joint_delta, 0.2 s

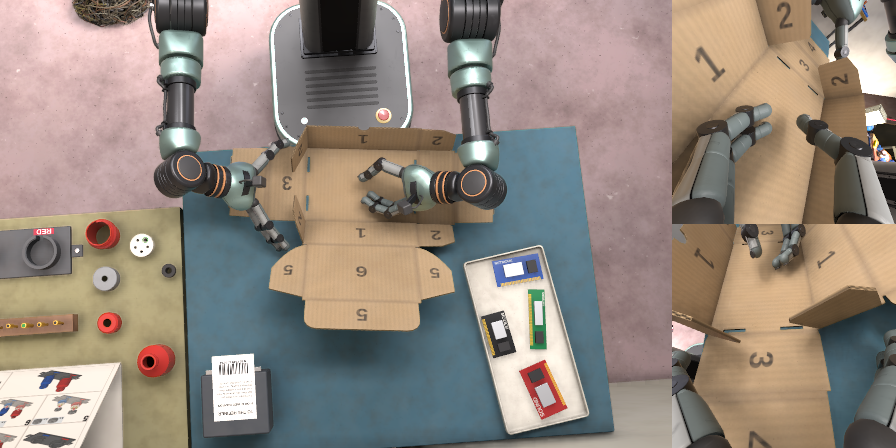R joints 11 13 88 62 -91 10, 495 -140 883, 8 76 -64, 99 -10 1, 126, tips 0 -102 125, 12 102 129, -12 102 129. L joints 22 -4 73 51 -102 40, 494 16 894, -17 -80 -57, -81 -22 54, 27, tips 0 23 145, 12 -21 147, -12 -21 146. Torso joints 767. Base. Camera 754 -64 2161, -15 1 -99, 7 100 0

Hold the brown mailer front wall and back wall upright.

R521486461494480468500t500500500i500500500m500500500 L501500479498505495515t500501501i500500500m500471503 B500500500
